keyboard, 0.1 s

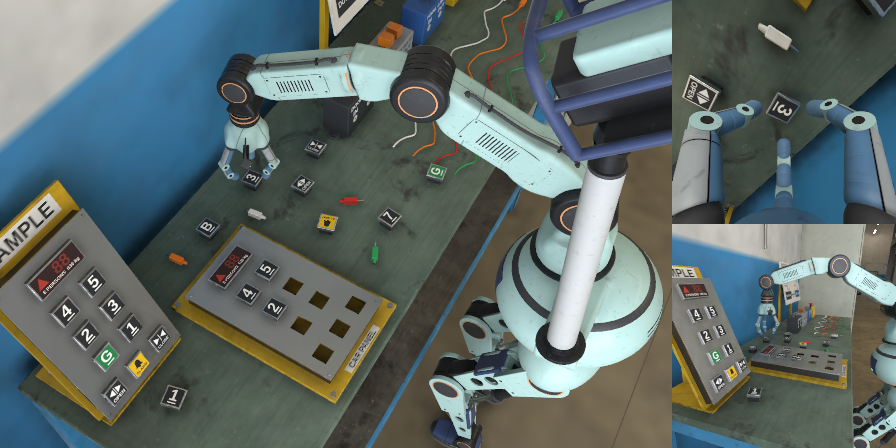R -156 1201 1008, 0 100 0, -90 0 44, 57, tips 0 -36 147, 32 18 146, -31 18 147. Base. Camera 1263, 2 81 58, 100 -2 0

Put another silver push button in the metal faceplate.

> d1 f9
